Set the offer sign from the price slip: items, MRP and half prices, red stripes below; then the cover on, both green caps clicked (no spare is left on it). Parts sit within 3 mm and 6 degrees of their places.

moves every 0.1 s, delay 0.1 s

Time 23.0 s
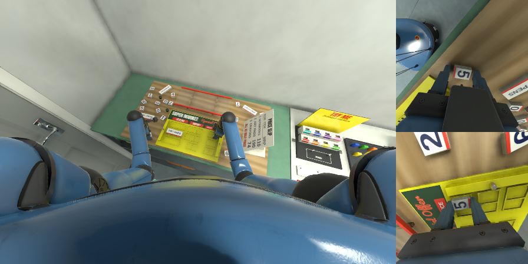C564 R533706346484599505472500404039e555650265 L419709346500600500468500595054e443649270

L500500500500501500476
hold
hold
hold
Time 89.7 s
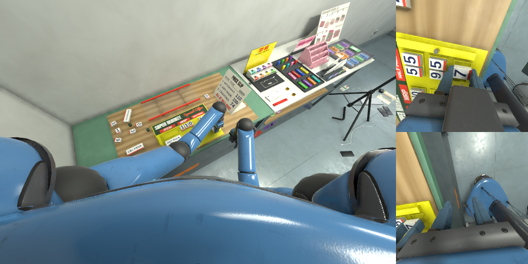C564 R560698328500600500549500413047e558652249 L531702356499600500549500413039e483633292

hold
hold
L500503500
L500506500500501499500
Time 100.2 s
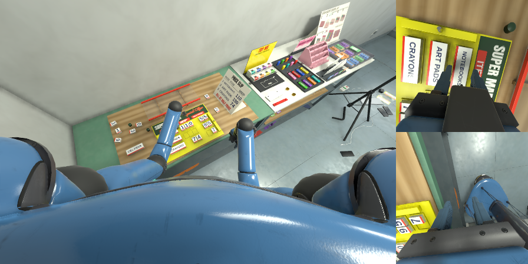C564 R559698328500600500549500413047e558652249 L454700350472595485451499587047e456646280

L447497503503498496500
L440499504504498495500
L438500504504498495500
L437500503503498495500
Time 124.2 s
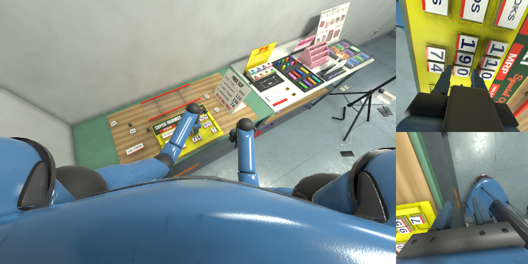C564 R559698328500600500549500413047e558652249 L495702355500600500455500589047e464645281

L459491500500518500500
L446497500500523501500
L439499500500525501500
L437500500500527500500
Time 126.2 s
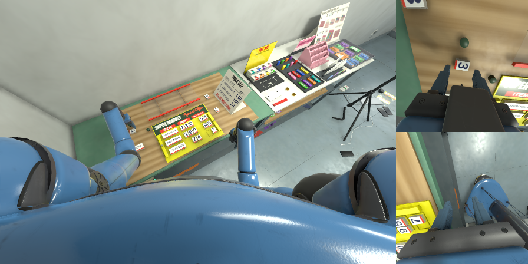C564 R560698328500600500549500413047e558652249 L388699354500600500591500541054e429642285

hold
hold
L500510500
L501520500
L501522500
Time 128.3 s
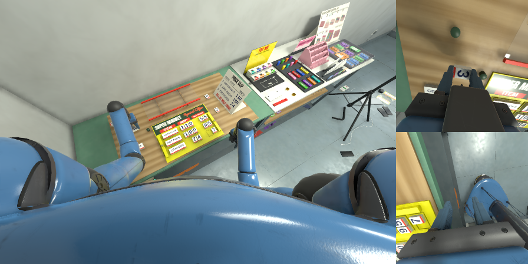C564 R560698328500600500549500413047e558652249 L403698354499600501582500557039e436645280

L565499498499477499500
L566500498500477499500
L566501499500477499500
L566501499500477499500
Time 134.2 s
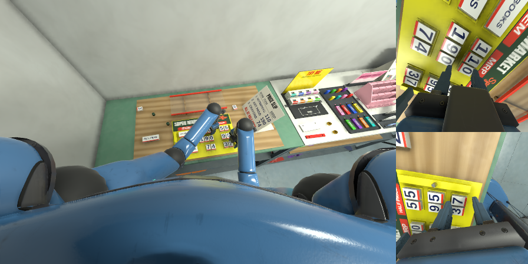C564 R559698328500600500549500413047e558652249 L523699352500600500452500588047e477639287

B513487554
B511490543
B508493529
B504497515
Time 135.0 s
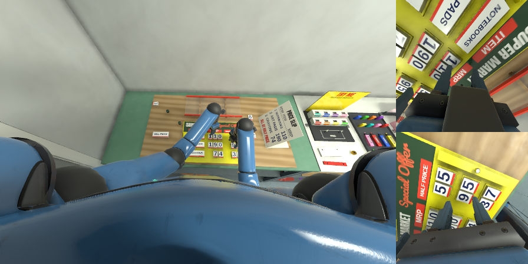C564 R560698329500600500549500413047e558652250 L524699352500600500452500588047e477639287

hold
hold
hold
hold
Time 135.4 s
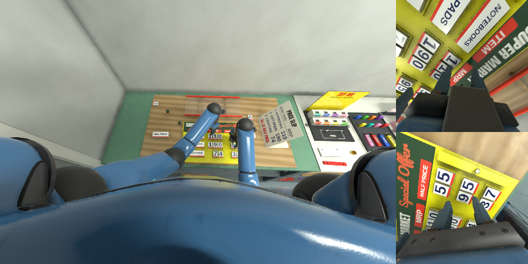C564 R559698328500600500549500413047e558652249 L523699352500600500452500588047e477639286

R500499500500500500483 L500499500500501500483
R503499506500502500500 L499499501500506500500
R506500514500505500500 L498500504500514500500
R508500527500508500500 L494500509500526500500
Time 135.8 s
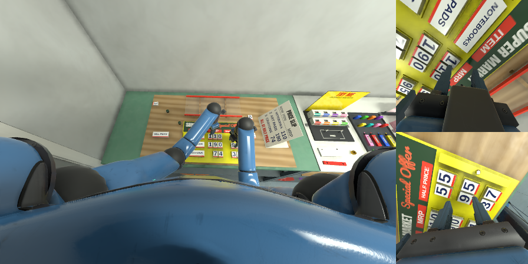C564 R561698332500600500546500411036e558652253 L523699353500600500461500592040e477639287

R510500540500511500500 L488500513500536500500
R511499549500513500500 L485500515500543500500
R512499553500514500500 L484499516500547500500
R513499553501515500500 L483499516500549500500
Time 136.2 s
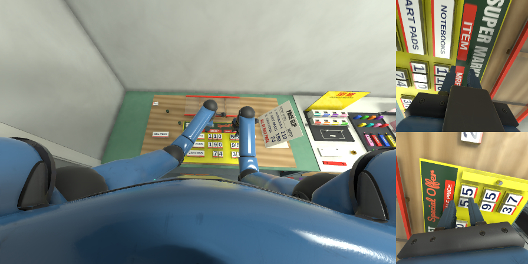C564 R565698349500600500531500405030e559650267 L518699358500600500514500599030e476638289

R513499553501515500500 L483499516500550500500
R512499551500514499500 L483499516500549500500
R511499548500513499500 L484499516500549500500
R509499540501511500500 L484499516500549500500
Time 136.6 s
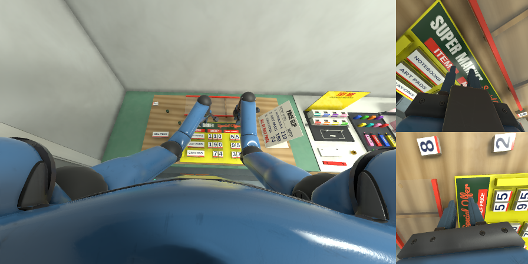C564 R570698372500600499509499400030e562641290 L510699365500600500578500563030e474636293

R507499531501508500500 L483499517500549500500
R505499520501505500500 L483499516500549501500
R503499512501503500500 L483499516500549501500
R501499505501502500500 L484499515500549500500
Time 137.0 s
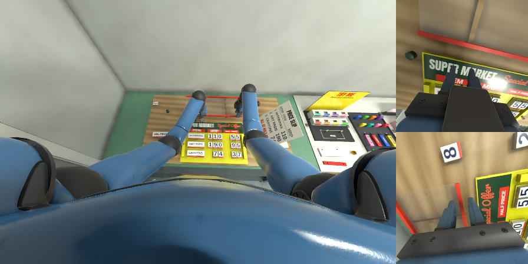C564 R573698384500600499498499400030e564630304 L503699372500600500600500493030e472634298

L484498516500549499500
L483499516500549500500
L483499516501549500500
L484500515501547500500
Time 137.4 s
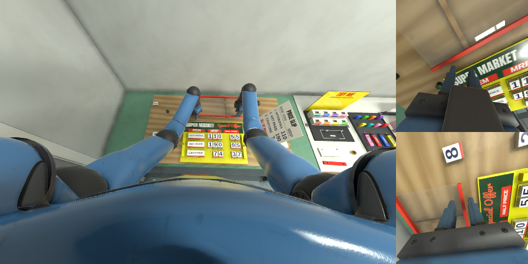C564 R573698385500600500497500400030e564629306 L495698381500600500561500421030e469629305

L486499515500544500500
L487499512500537500500
L490499509500529500500
L494499506500520500500
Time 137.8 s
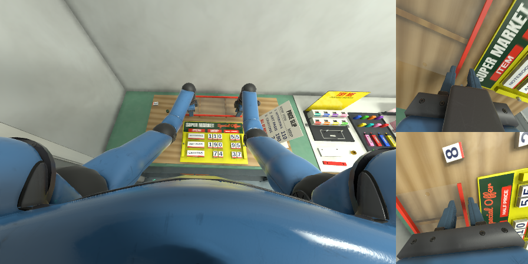C564 R573698385500600500497500400030e564629305 L489699386500600499508499400030e468625310

L497499504501512500500
L498500501
hold
L500499500500500500500
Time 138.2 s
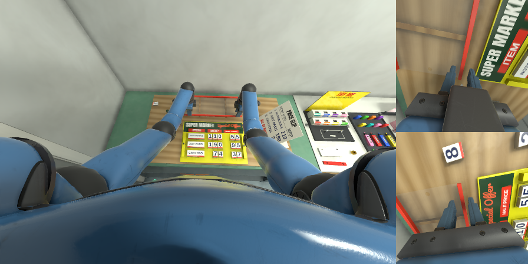C564 R573698385500600500497500400030e564629306 L488698387500600500497500400030e467625311

L500500499
R500501500 L500501499
R500508500 L500508499
R500516499 L500515499
R500517499 L500517499
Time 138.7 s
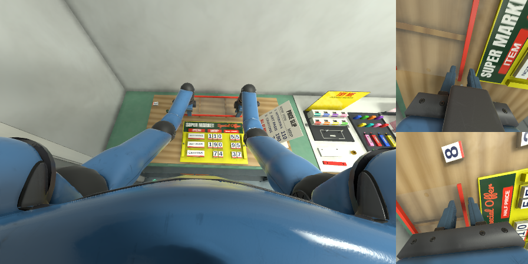C564 R573702385500600500497500400030e565629306 L488702387500600500497500400030e467624312

R500514500 L500513500
R500508500 L500507500
hold
hold
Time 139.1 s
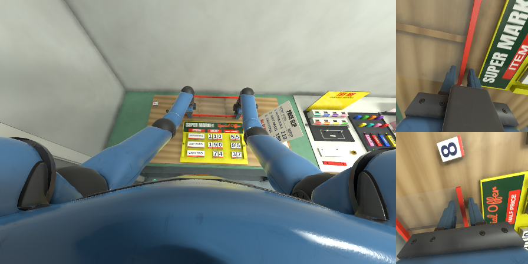C564 R573706384500600500497500400030e565628307 L488706387500600500497500400030e468622313

R500499499500500500470 L500500500500500500470
L500500500
R500500500
hold
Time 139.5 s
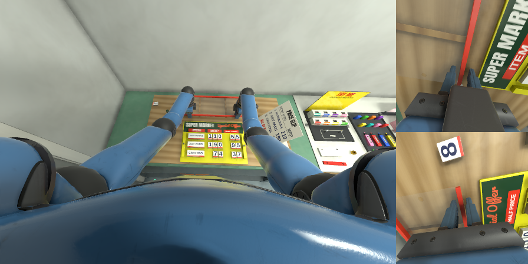C564 R573706384500600500497500400010e565628307 L488706387500600500497500400021e468622313

hold
hold
hold
hold
R500495500 L500495499
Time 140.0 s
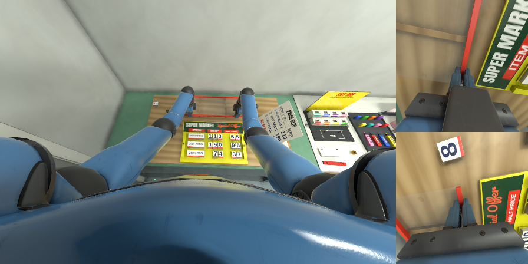C564 R573706384500600500497500400010e565628307 L488706387500600500497500400009e468622313

R500490500 L500490499
R500484499 L500484499
R499481494 L500481494
R499482483 L500482483
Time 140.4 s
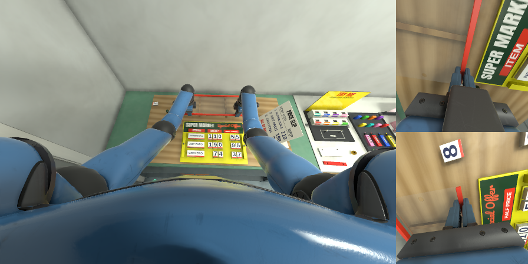C564 R573700383500600500497500400010e564630304 L488700385500600500497500400009e467626309

R499487470 L499487470
R498493456 L499493456
R498498446 L498497446
R498500442 L498499442
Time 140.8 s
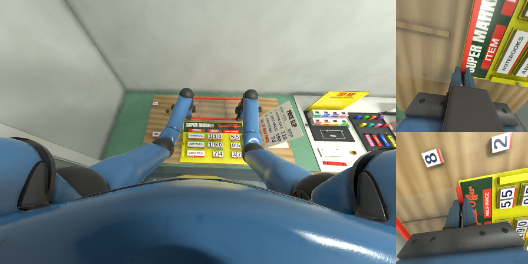C564 R572696366500600500498500400010e563642286 L487696368500600500498500400009e463640291

R498500441 L499500441
R498500441 L498500441
R498500442 L498500442
R498501442 L499500442
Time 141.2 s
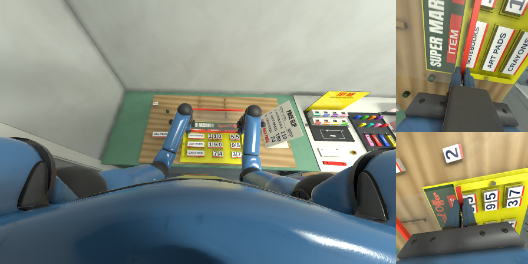C564 R572696340500600501498501400010e560651262 L487696342500600500498500400009e458649268

R498501442 L499500442
R498500444 L498500444
R498500447 L498500448
R498502456 L499501457
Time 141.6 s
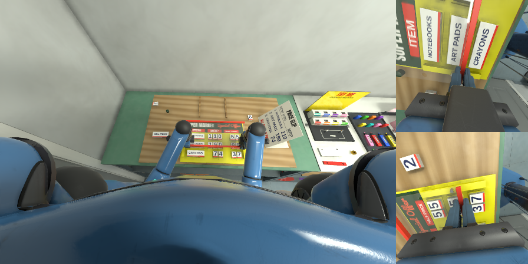C564 R571696316500600500498500400010e556652239 L486696318500600500498500400009e450652248

R499503466 L499503467
R499504478 L500504478
R500504487 L500503487
R500502494 L500501495
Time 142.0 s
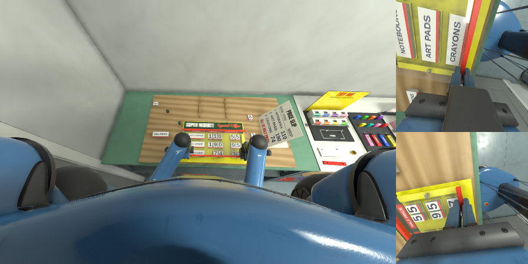C564 R571698305500600500498500400010e554650228 L486698307500600500498500400009e445651240

L500500499
hold
hold
R500500500 L500500500
R500502500 L500501500
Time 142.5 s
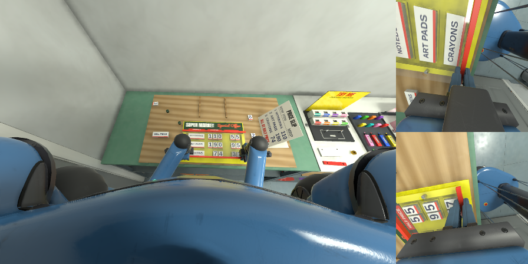C564 R571698304500600500497500400010e554650227 L486698307500600499498499400009e445651239

R500504500 L500504500501501500500
R500506500 L501506500
R500507500 L500506500
R500506500 L500506500
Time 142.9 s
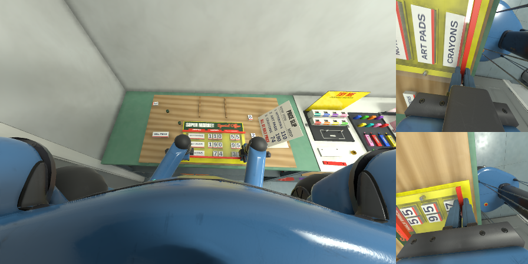C564 R571701304500600500497500400010e553650227 L486701307500600500497500400009e444651239

R500505500 L500505500
R500504500 L500504500
R500502500 L500502500
R500502500 L500501499
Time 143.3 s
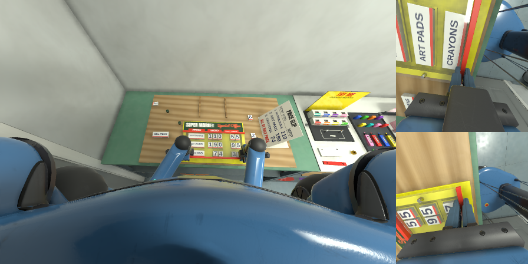C564 R571703305500600500497500400010e554650227 L486703307500600501497501400009e444651239

hold
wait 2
R500501500500500500514 L500500500499500501514
hold
hold
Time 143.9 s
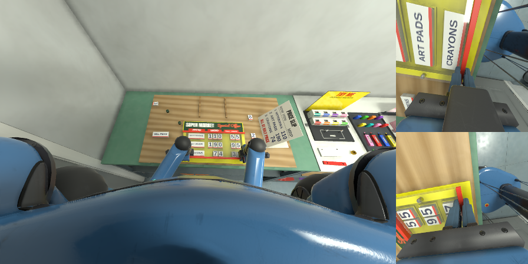C564 R571703305500600501498501400010e554650227 L486703307500600500498500400009e444651239

hold
hold
hold
R500498500 L500498500
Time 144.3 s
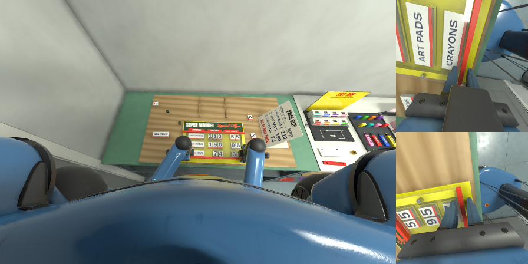C564 R571703305500600500498500400024e553650227 L486703307500600500497500400023e444651239

R500495499 L500495500
R504492499 L500492500
R512490499 L500491499
R526491499 L498492504500499499514
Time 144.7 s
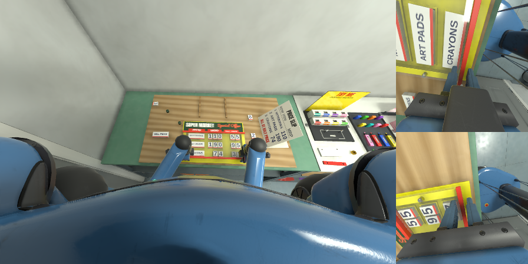C564 R573701304500600501497501400024e553650227 L486701307500600500497500400023e445651239

R541494498 L495495511501498499500
R546496498 L490498524502495498500
R543498498 L484499540502491496500
R534499499499500499500 L478499551503489495500
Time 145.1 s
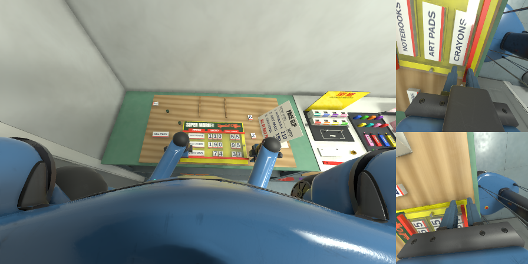C564 R589698304499600501497501400024e551651236 L483699315503600502503502400036e448652244

R522499499 L475499558504487495500
R512499499 L474498561503486495500
L473498562503486494500
L472498561504487494500
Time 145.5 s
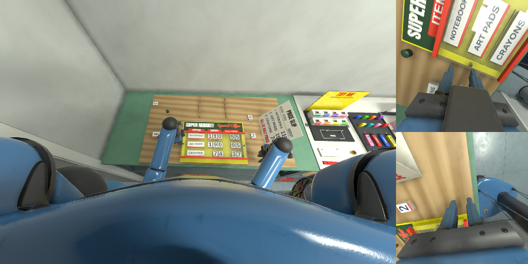C564 R598698303500600500497500400024e552652238 L473699336509599506521504402037e451652255

L473498561503487494500
L474499562503486494500
L474499562503486494500
L474499560502487493500
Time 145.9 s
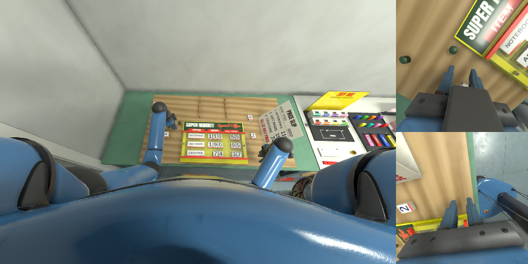C564 R598698303500600500497500400024e553652239 L460698367518597514543505410037e449646282

L475499558502487493500
L478499550502489494500
L482499541501491495500
L487500530501493496500
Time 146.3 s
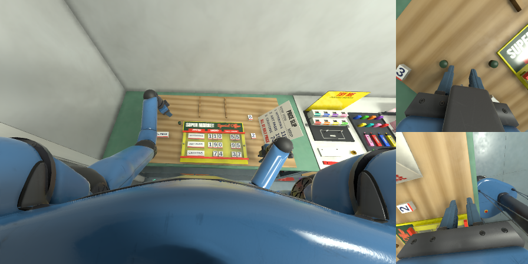C564 R598698303500600500497500400024e553652238 L449698390525595519558501419037e443634302

L493500519501496498500
L497500510501498499500
hold
hold
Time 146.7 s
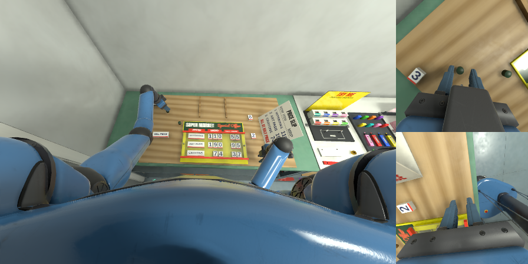C564 R598698303500600500497500400024e553652238 L446698398527594521563500422037e441630307

hold
L500511500
L500521500
L500521500
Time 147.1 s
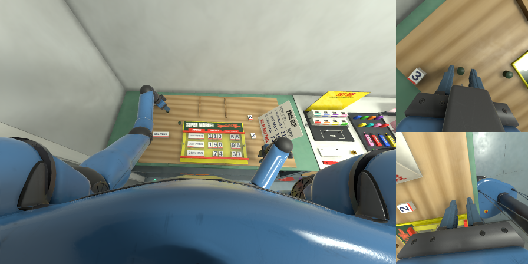C564 R598698303500600500497500400024e553652239 L446702398527594521563500422037e441629308

L500516501
L500510500
L500503500500500500473
hold
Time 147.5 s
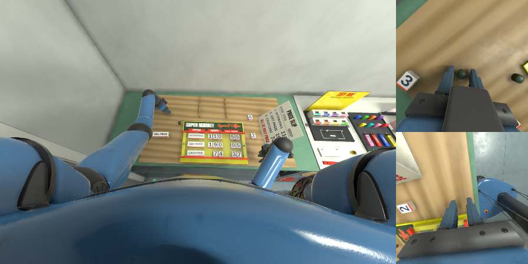C564 R598698303500600500497500400024e553652238 L446708398527594521563500422037e441627310

hold
hold
hold
hold
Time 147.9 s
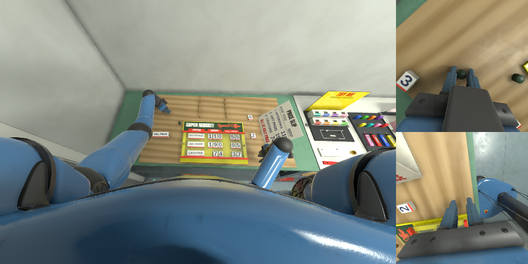C564 R598698303500600500497500400024e553652239 L446708398527594521563500422021e441627311

L500499499
L500492499
L501485499
L507479497
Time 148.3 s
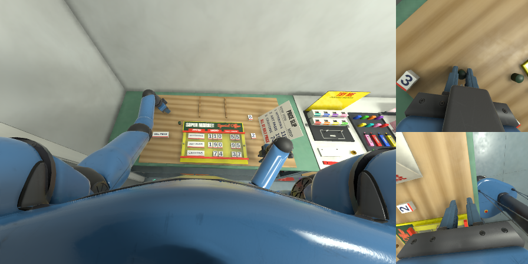C564 R598698303500600500497500400024e553652238 L446706398527594521563500422020e441629309

L516477492500502500500
L529482484500504501500
L542490477499505501500
L551496472499505500500
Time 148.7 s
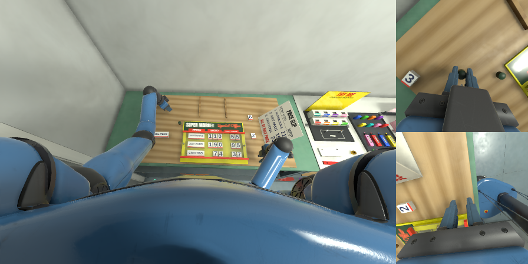C564 R598698303500600500497500400024e553652239 L455697393526594521560501420020e447636300

L555499470500506500500
L556501469500507500500
L556501469499507499500
L556500470499506499500
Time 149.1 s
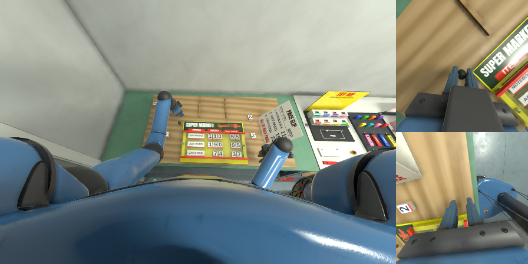C564 R598698303500600500497500400024e553652239 L479697380528594518552501415020e455642289

L556500470500506500500
L557500469500507500500
L556500470500507499500
L555500470499506499500
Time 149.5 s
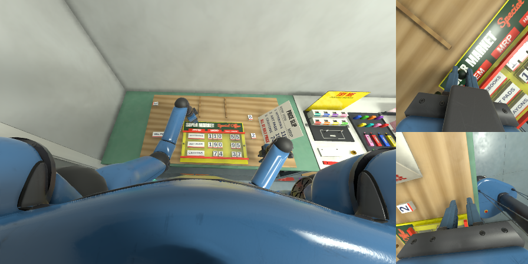C564 R598698303500600500497500400024e553652239 L505697367529595515544501410020e462645282

L556499470500506499500
L556499470500507500500
L556500470500507500500
L556500470500506499500
